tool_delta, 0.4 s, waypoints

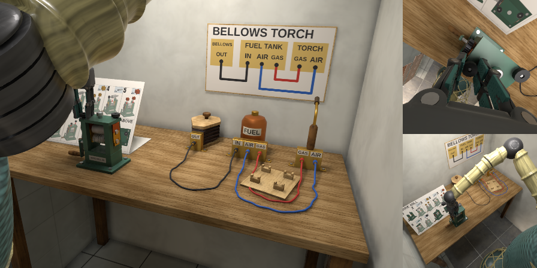R -391 274 956, 0 100 1, 100 0 0, 26. Base. Camera 474, 1 34 94, 100 -3 0

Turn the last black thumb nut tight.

R500499499500499586490 B500500500
